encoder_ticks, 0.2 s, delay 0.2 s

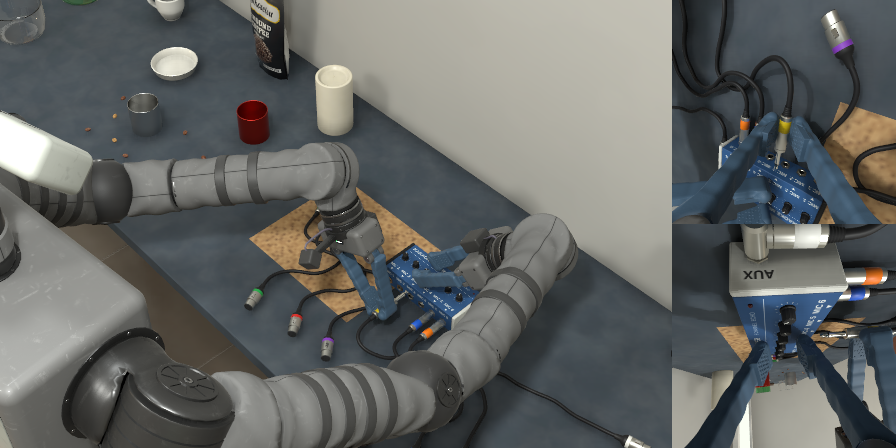R joints 54 15 -36 41 117 -102 -58, 655 -90 819, -7 74 -67, -99 -11 -1, 28. L joints 50 10 -57 77 90 -95 77, 554 -73 805, 1 -43 -90, 6 90 -43, 11. Camera -290 -798 2142, 50 48 -72, 68 -74 -2
2666,2216,1634,2516,3374,891,1391,28,2616,2163,1394,2929,3073,964,2923,11

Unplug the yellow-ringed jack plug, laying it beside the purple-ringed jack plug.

2658,2207,1631,2494,3354,907,1364,28,2651,2243,1381,2958,3106,890,2992,0
